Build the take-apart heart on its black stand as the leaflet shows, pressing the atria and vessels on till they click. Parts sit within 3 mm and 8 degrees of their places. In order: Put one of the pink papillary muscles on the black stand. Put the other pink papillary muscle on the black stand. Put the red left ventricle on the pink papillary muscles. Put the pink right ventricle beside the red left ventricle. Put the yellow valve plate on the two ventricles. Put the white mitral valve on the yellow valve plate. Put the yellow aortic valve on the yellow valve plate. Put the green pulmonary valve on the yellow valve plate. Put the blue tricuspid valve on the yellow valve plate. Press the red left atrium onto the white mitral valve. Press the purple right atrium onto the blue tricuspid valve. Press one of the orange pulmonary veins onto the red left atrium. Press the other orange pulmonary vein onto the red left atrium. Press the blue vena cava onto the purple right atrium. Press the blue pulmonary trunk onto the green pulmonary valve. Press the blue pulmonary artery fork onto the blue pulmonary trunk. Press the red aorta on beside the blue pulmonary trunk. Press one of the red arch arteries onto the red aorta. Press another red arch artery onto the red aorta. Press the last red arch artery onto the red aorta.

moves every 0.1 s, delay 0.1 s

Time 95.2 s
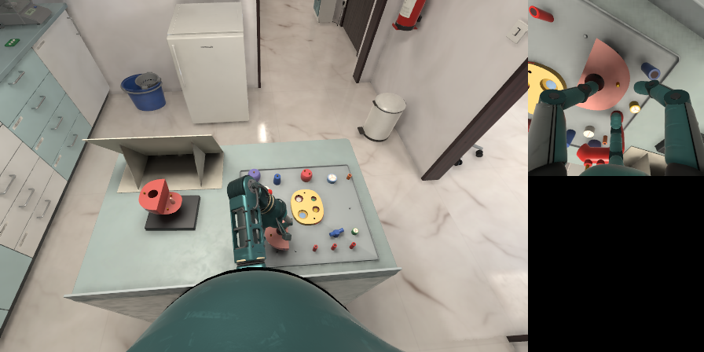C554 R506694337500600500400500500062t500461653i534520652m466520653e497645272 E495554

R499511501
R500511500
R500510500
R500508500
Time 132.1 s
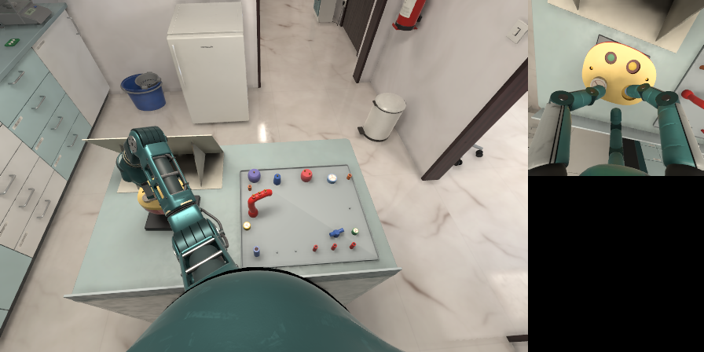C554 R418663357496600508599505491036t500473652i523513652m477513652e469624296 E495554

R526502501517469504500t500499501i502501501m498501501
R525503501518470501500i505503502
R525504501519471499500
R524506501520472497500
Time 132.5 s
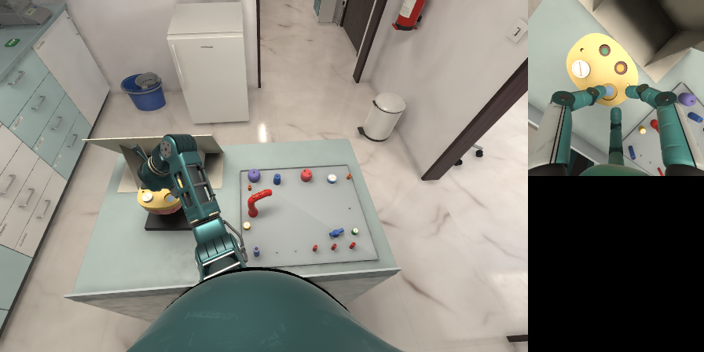C554 R428663358484594528593505536036t500474652i522513652m477513652e479632292 E495554

R524507500521472495500
R524507499521472493500
R525507499521473490500
R525508498521475488500
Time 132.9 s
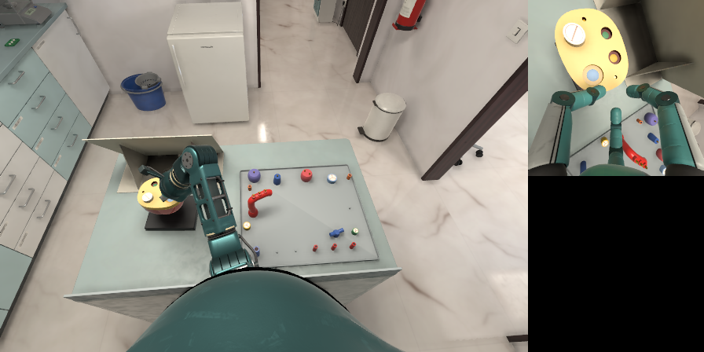C554 R438666358475584547571483569037t500474653i523513652m477513652e486637286 E495554

R524508498521476486500
R524509497519476483500
R524509497518477481500
R524510497517477479500
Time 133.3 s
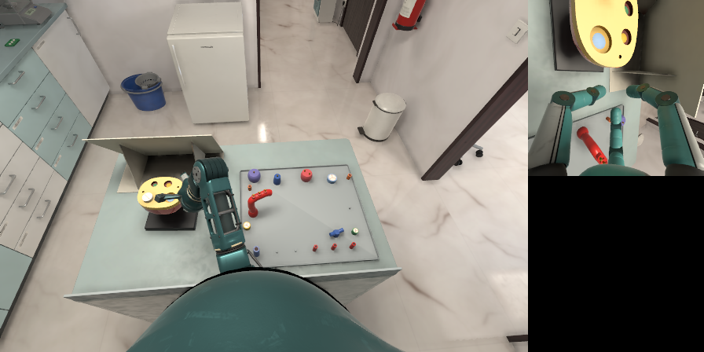C554 R449669358472574561537449578037t500474653i523513652m477513652e490641279 E495554

R523511496515477477500
R523511495512478475500
R523511495511478474500
R523512495508478473500
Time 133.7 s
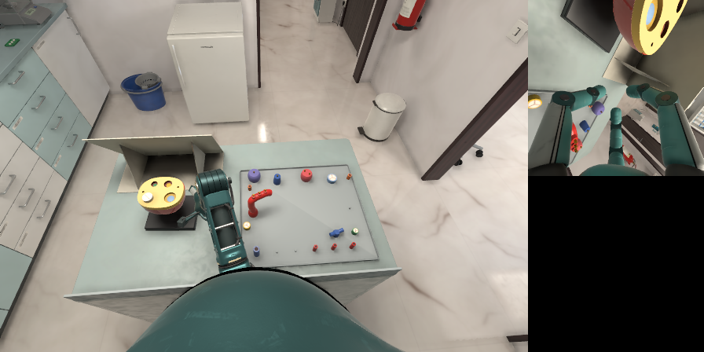C554 R459673356475570567491429570037t500474653i523513652m477513652e492644272 E495554

R522513495506478473500
R521513495503478473500
R521515494500477473500
R520515494496477474500
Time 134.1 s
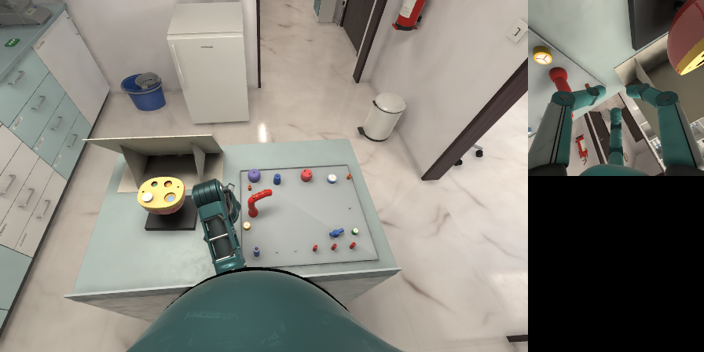C554 R468679354480574565444437554037t500474653i523513652m477513652e492646268 E495554

R520515494493477475500
R518514495488477477500
R516515495484477479500
R515516496480478482500
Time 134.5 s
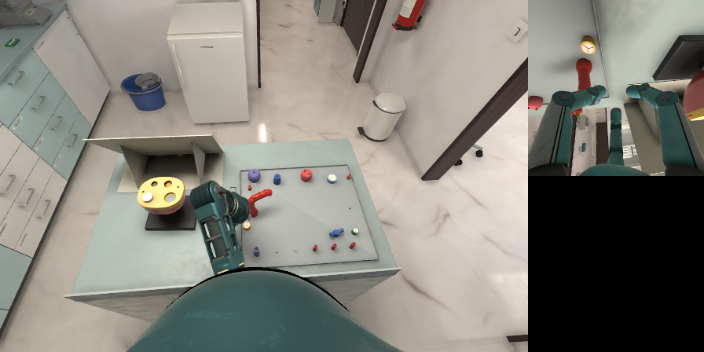C554 R477685351488587549412469534037t500474653i523513652m477513652e492645269 E495554

R514517496479478485500
R513518496479479488500
R512519496480480491500
R510521496483482494500
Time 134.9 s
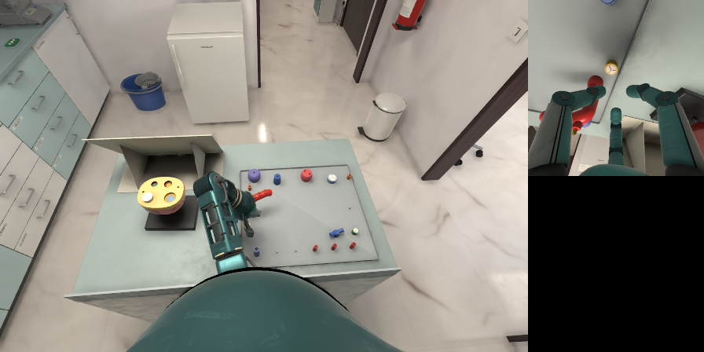C554 R482692349495597522401492513037t500474653i523513652m477513652e489642277 E495554

R508523496487485496500
R506522497492490498500
R503518499496495499500
R501510500499498500500
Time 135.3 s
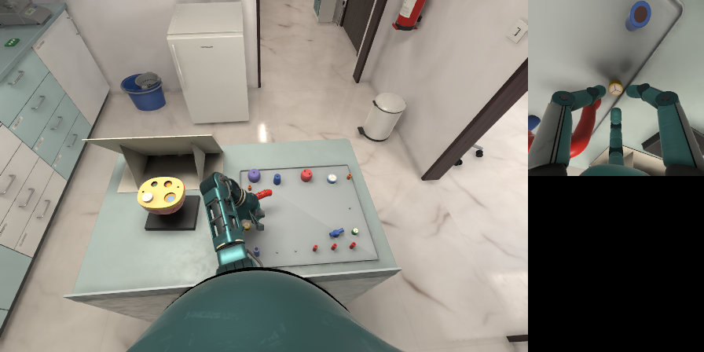C554 R486703346500600500400500491037t500474653i523513652m477513652e489640282 E495554

hold
hold
hold
R500505500
R500511500
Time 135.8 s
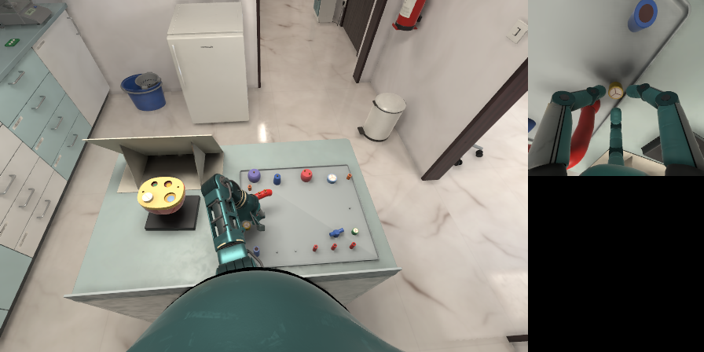C554 R486704347500600500401500490037t500474653i523513652m477513652e489640282 E495554

R500513500
R500510500500500499500
R500506500
hold
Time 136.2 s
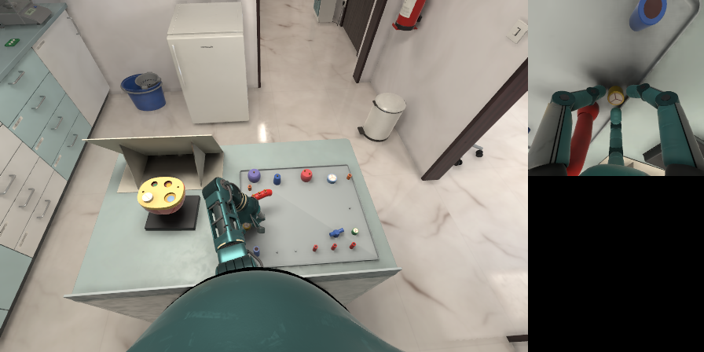C554 R486709347500600500401500490037t500474653i523513652m477513652e489639283 E495554

hold
Rt500503500i498499500m502499500
Rt500509500i493496500m506496500
Rt500512500i490494500m510494500
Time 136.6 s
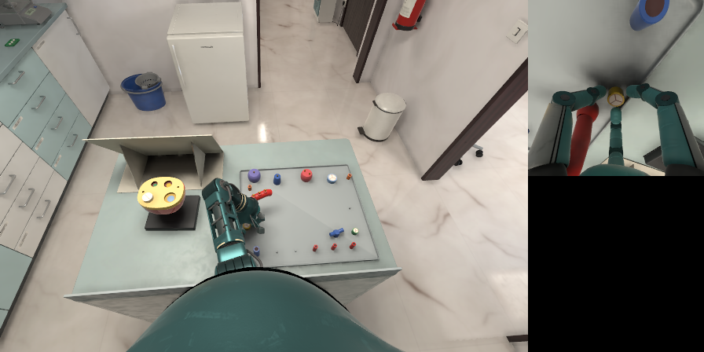C554 R486709347500600500401500490034t500475653i522513652m478513652e488639283 E495554

Rt500508500i490494500m510494500
Rt500501499i499499499m501500499
Rt500508495i490494494m509495494
Rt500516491i482489488m518490488
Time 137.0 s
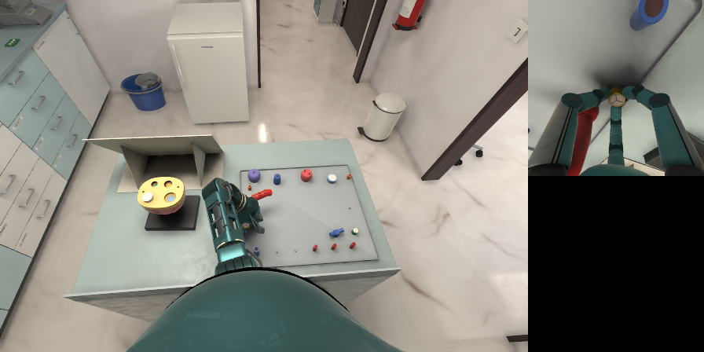C554 R486709347500600500401500490024t500481653i518510653m482511653e488639283 E495554

Rt500520489i476486484m524486485
Rt500519490i477487485m523487486
hold
Ri478487486
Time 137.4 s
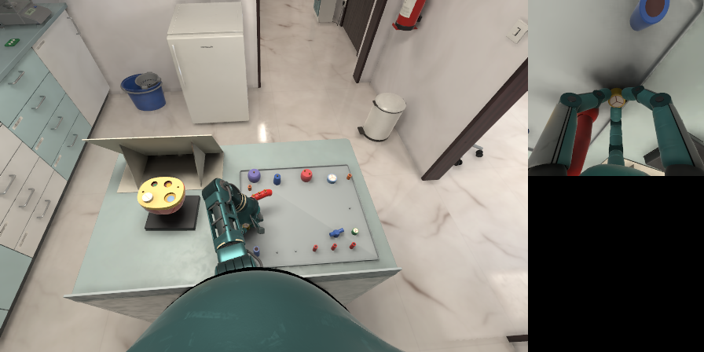C554 R486709347500600500401500490021t500483652i516509652m483510652e488639283 E495554

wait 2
R500495500
R500491500
R500487500
R500487500
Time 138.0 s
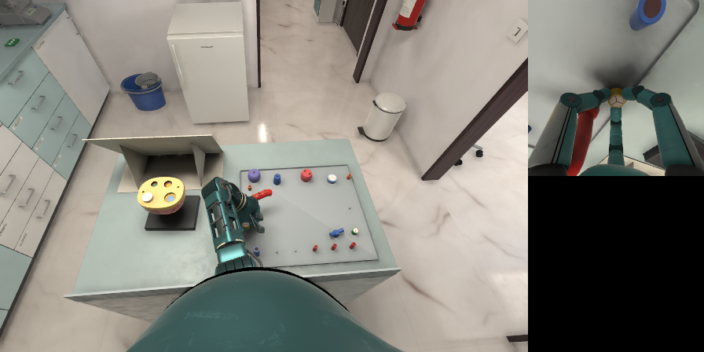C554 R486707347500600500401500490021t500483652i516509652m483510652e488639283 E495554

R500491500
hold
hold
hold
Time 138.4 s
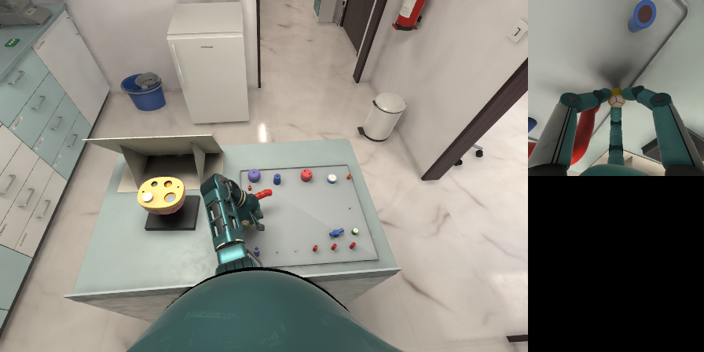C554 R486704347500600500401500490021t500483652i516509652m483510652e489640282 E495554

R499491501
R499481501
R498472502501499500500
R496466505501498500500
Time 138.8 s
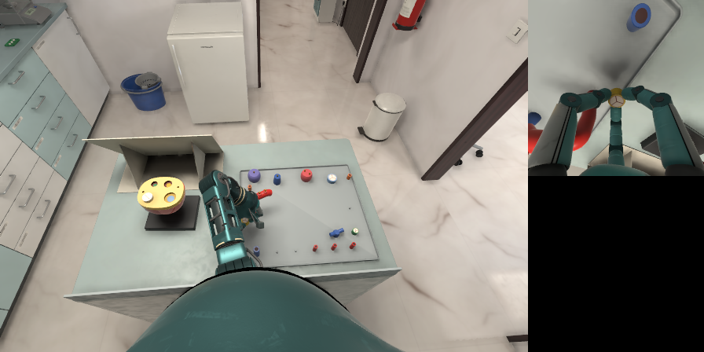C554 R486699347500600500401500490021t500483652i516509652m483510652e489640282 E495554

R491457510502496500500
R486451516503494501500
R481449521504492501500
R477448525505491501500
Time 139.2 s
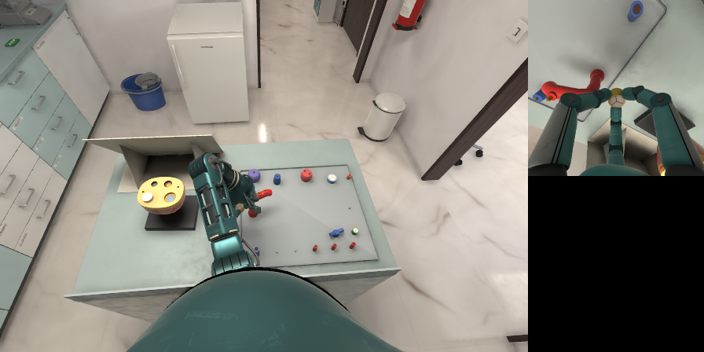C554 R481680352499600504401500483021t500483652i516509652m483510652e487638285 E495554

R473449526505490501500
R469449525505489500500
R465450522504487500500
R461451520502486500500
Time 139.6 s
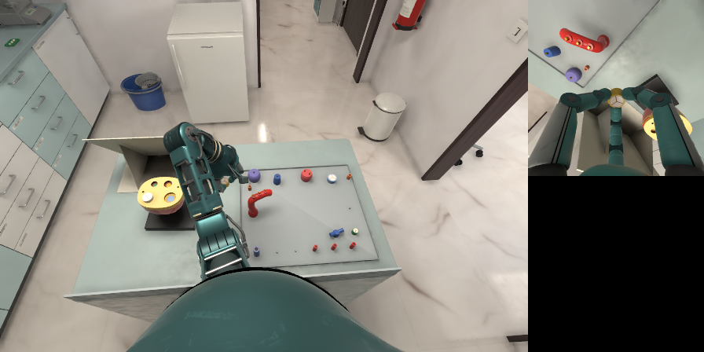C554 R469659363498599511405501468021t500483652i516509652m483510652e480630294 E495554

R459453517500485499500
R457454514500485499500
R455456510499484499500
R453457507498483498500
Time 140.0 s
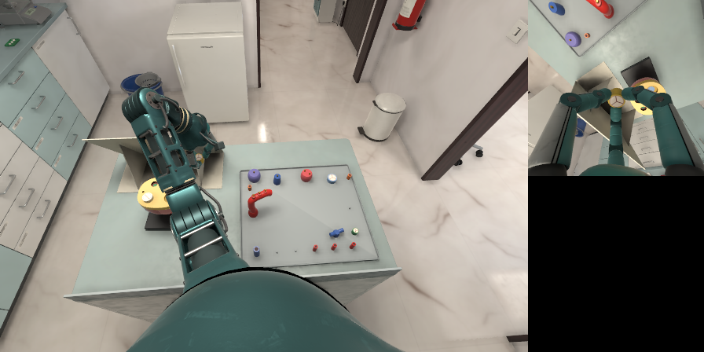C554 R452639369497599511414503449020t500483652i516509652m483510652e468617304 E495554

R452460503497483498500
R453463500497484498500
R459469497497486498500
R464475496497487498500
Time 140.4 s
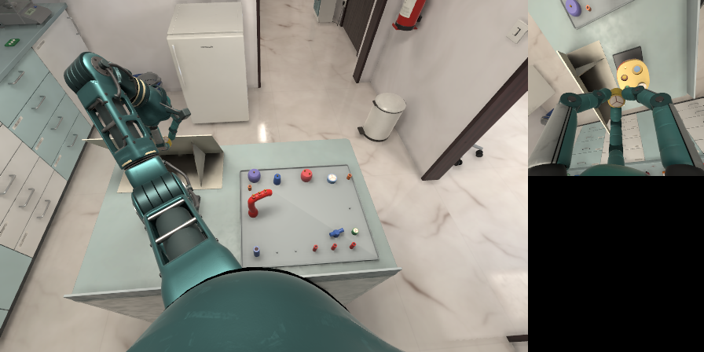C554 R432623370498600506429503430020t500483652i516509652m483510652e456601308 E495554

R471483497498490498500
R478489499499492499500
R488495500
hold
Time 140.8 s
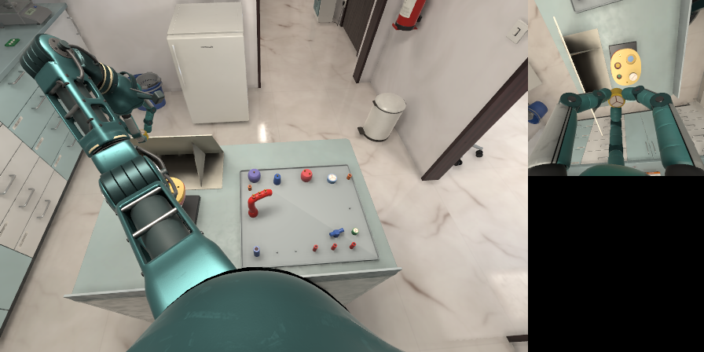C554 R421616369501600503440502420020t500483652i516509652m483510652e449589308 E495554

hold
hold
hold
hold
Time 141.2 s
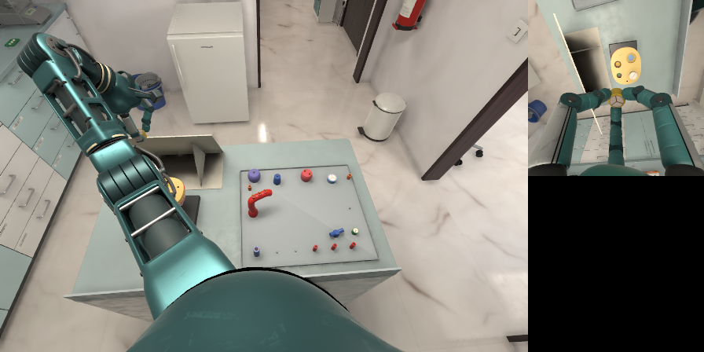C554 R421616369500600503440502420020t500483652i516509652m483510652e448589308 E495554

R500503500
R500508500e500508500
R500513500e500514500
R500517500e500519500
R500521500e500522500
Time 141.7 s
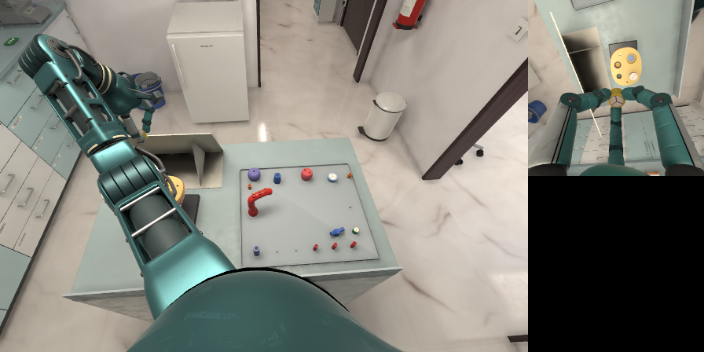C554 R421617369500600503440502420020t500483652i516509652m483510652e448589308 E495554

R500527500e501526499
R500529500e501527499
R500527500e501526499
R500523500e500524500
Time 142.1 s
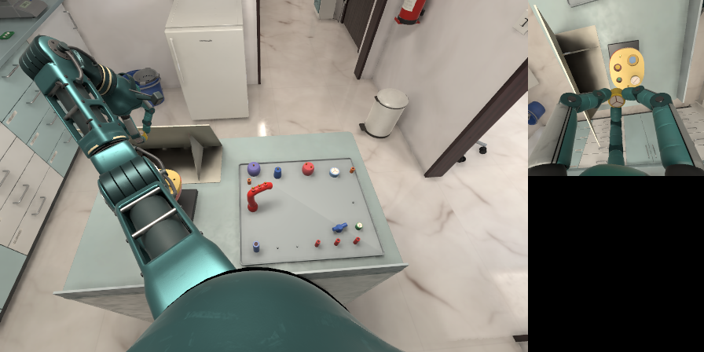C554 R421618369500600503440502420020t500483652i516509652m483510652e448589308 E495554

R500523500e500524500
R500523500e500524500
R500523500e500524500
R500522500e500523500
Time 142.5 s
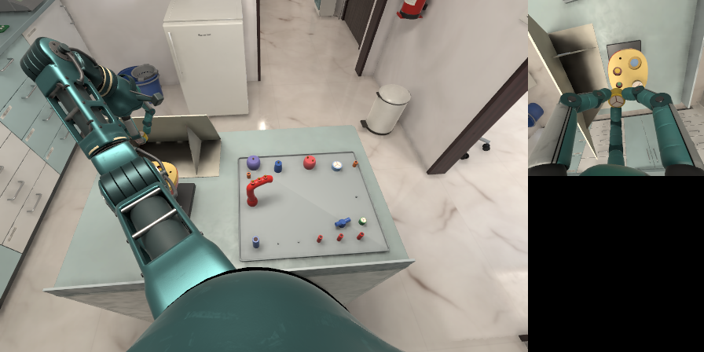C554 R421618369500600503440502420020t500483652i516509652m483510652e448590308 E495554

R501524500e501524500
R501522500t500518491i478488486m523486485e501523500
R500521500e500522500
R500522500e500522500
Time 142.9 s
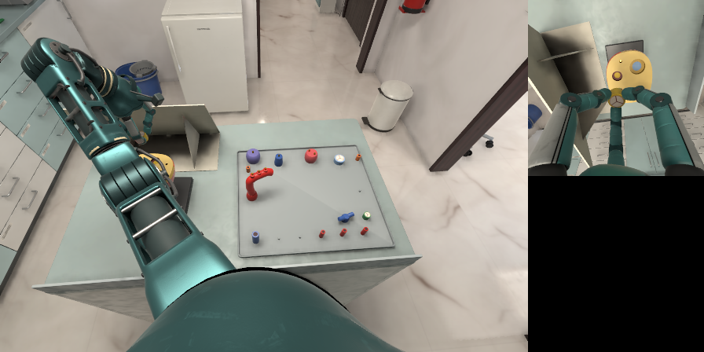C554 R421618369500600503440502420020t500483652i516509652m483510652e448590308 E495554

R500522500e500522500
R500523500e500523500
R500522500e500523500
R500523500e500524500
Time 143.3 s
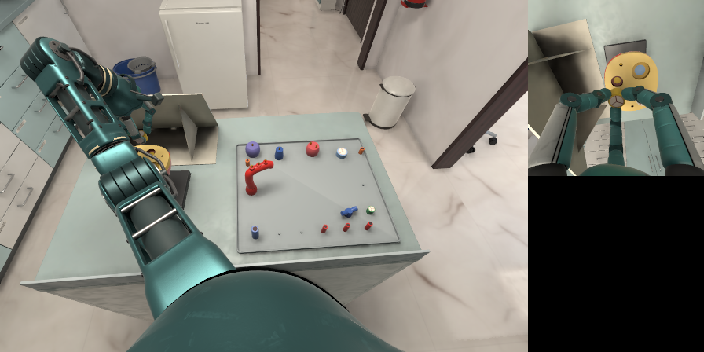C554 R421618369500600503440502420020t500483652i516509652m483510651e448590308 E495554

R500522500m522486486e500523500
R500518500e500521501
R500512500e500515501
R500507500
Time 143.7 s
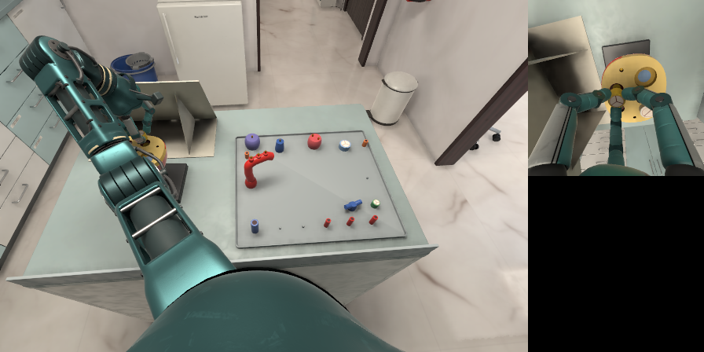C554 R421617369500600503440502420020t500483652i516509652m483510651e448589308 E495554

hold
Rm522486486
Rm522486486
Rm522486486
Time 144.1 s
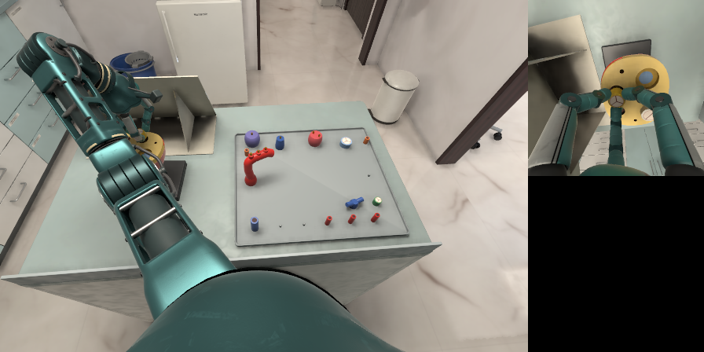C554 R421616369500600503440502420020t500483652i516509652m483510651e448589308 E495554

Ri478488487m522486486
R500501500i478488487m522486486
R501503501m522486486
R501505501499500499500m522486486
R500505500m522486486
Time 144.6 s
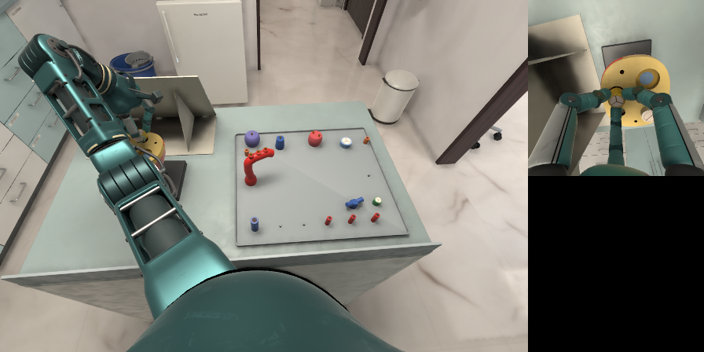C554 R421617369500600503440502420020t500483652i516509652m483510651e448589308 E495554

R500503500500500500500m522486486
R500503500m522486486
R500503500m522485486
R500503500i478488486m522485485
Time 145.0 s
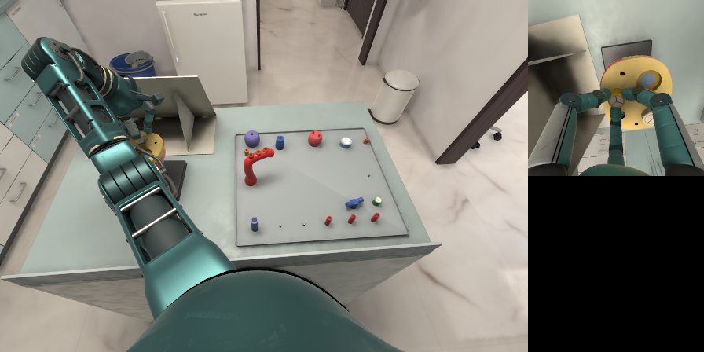C554 R421618369501600502440502420020t500483652i516509652m483510651e448589308 E495554

Ri478488486m522485485
R500501500i478488487m522485486
Ri478488487m522485486
Ri478488487m522485486
Ri477488486m522485486
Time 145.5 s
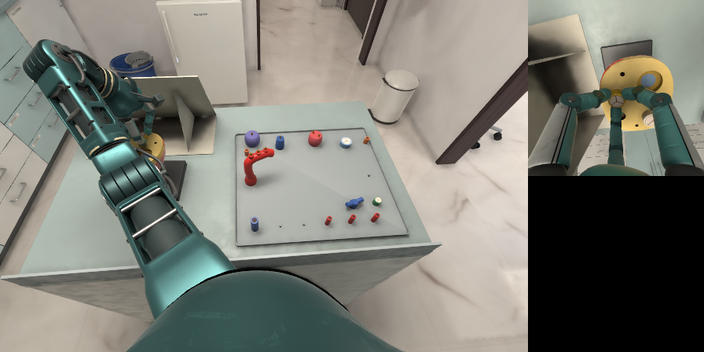C554 R421619369501600502440502420020t500483652i516509652m483510651e448590308 E495554

Rt500510495i487493493m513492493
Rt500501500i499499500m501499500
Rt500499500i501500500m499500500
Rt500499500i501501500m499501500
Rt500498499i501501499m499501499
Rt500498499i502501499m498501499
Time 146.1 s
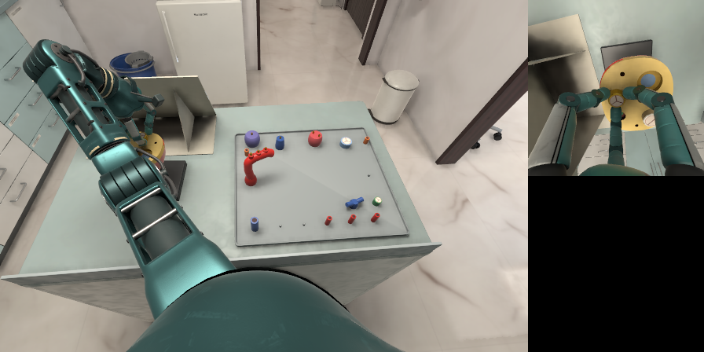C554 R421619369501600502440502420025t500481652i518511652m481511652e448590308 E495554

Rt500494500i504502500m496503500
hold
Rt500496501m498501501
hold
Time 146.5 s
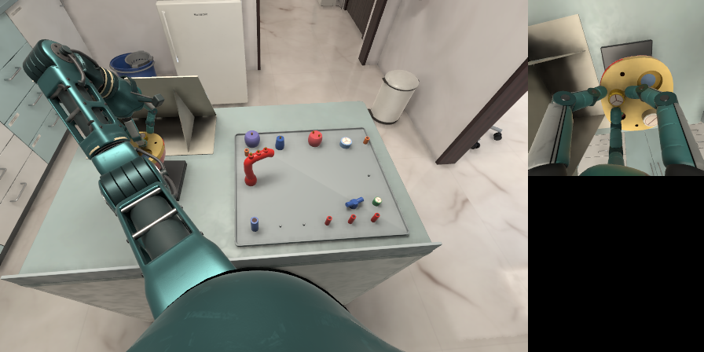C554 R421619369501600502440502420035t500475652i522513652m477513652e448590308 E495554

Rt500499500
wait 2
R500492500
R502485501
R511481505500502500500
R523482510501504501500
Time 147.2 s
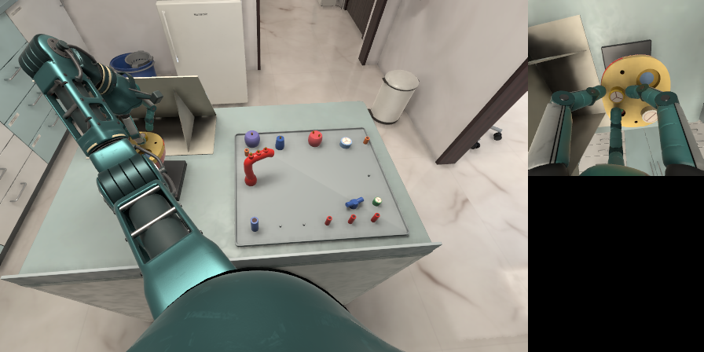C554 R421616369501600502440502420035t500474652i522513652m477513652e448588308 E495554

R536485515502507502500
R547490518504509502500t500502500i499499500m502499500
R557493519506511503500t500503499i496498499m504497499
R561494518507512503500t500501500i499500500m501499500
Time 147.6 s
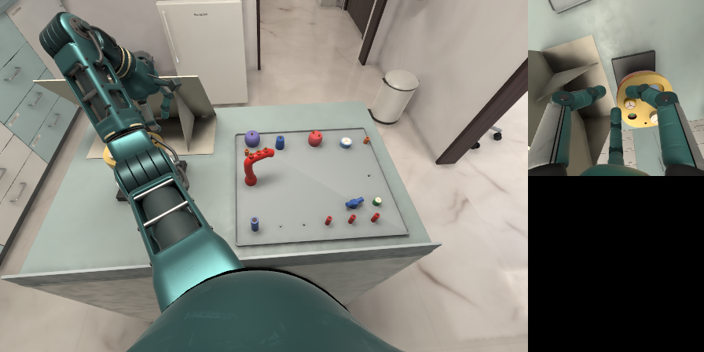C554 R435610375499600506432503426035t500474652i522513652m478513652e455589313 E495554

R564496516507513503500t500503499i496498499m505497498
R564497513507512502500t500508497i491495496m510494495
R565498509507512502500t500501500i499500500m501499500
R566499507506513501500t500497502i504502502m496503502
